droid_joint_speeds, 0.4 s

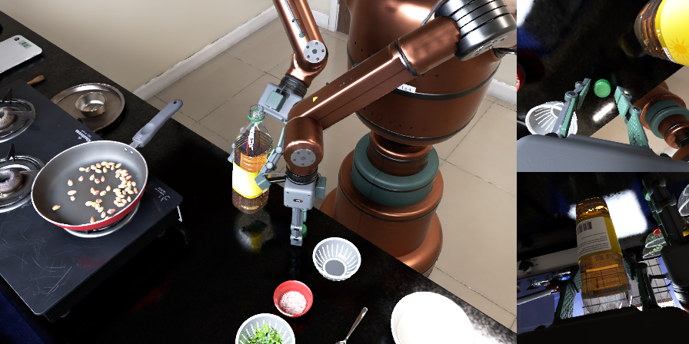R joints 133 43 -124 115 -128 53 -62, 655 -82 146, 81 2 -59, -4 100 -1, 73. L joints 124 28 -129 86 136 -49 172, 650 59 26, 0 0 -100, -87 -50 0, 58. Torso joints 340. Camera 1183 440 924, -49 -46 -74, -66 75 -3

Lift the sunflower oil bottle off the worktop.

[-0.06, 0.13, 0.00, -0.41, 1.05, -0.28, -1.15, 0.49, 0.00, 0.00, 0.00, 0.00, 0.00, 0.00, 0.00, 0.58, 0.000]
